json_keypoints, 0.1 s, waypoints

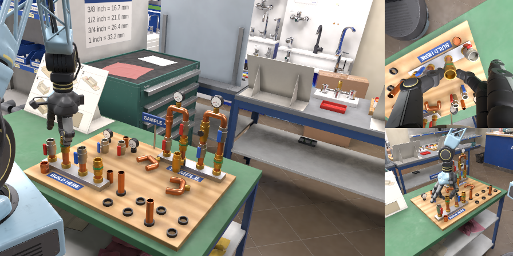R 432 455 156, -1 5 -100, 21 98 4, 22, tips 0 -21 175, 30 102 174, 0 24 177, -30 95 176. Base. Camera -1 -558 718, 65 63 -42, 72 -69 9
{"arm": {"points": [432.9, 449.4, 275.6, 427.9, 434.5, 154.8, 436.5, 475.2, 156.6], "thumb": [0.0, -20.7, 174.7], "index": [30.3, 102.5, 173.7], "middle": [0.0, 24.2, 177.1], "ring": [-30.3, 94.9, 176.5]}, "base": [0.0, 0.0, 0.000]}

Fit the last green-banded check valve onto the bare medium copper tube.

{"arm": {"points": [432.2, 451.6, 270.5, 428.7, 441.6, 150.2, 434.5, 468.4, 150.9], "thumb": [0.0, 5.6, 162.9], "index": [30.3, 106.9, 170.7], "middle": [0.0, -15.8, 157.2], "ring": [-30.3, 94.8, 176.6]}, "base": [0.2, 0.0, 0.000]}
